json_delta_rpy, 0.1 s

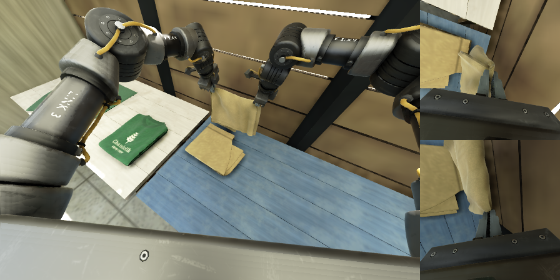R 672 -168 1110, 43 -4 -90, 83 -37 41, 4. L 766 47 1110, 44 -19 -88, 81 -35 48, 7. Base. Head 5 52. Camera 126 7 1511, 61 5 -79, 9 -100 0

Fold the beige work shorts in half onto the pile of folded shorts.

{"right": {"position": {"x": 0.7, "y": -0.1, "z": -0.8}, "rotation": {"roll": -0.3, "pitch": -0.3, "yaw": -1.0}, "grip": 0.00}, "left": {"position": {"x": 4.6, "y": -0.8, "z": -0.7}, "rotation": {"roll": -0.6, "pitch": -0.9, "yaw": -1.3}, "grip": 0.01}}
